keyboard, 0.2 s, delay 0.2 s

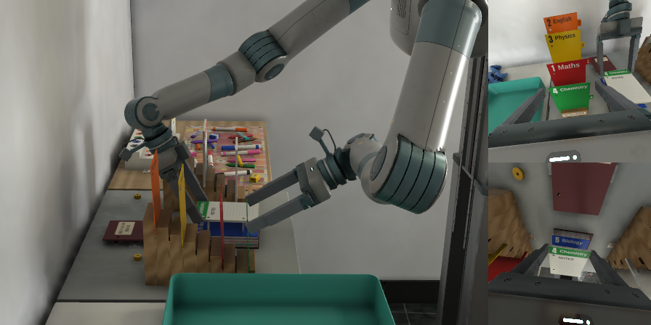R -100 682 1561, 47 88 -1, 4 0 100, 104. L 23 611 1376, -87 50 0, 0 0 100, 128. Base. Camera 760, 0 34 94, 100 -1 0

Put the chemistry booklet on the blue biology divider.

R> a1 s1 x8
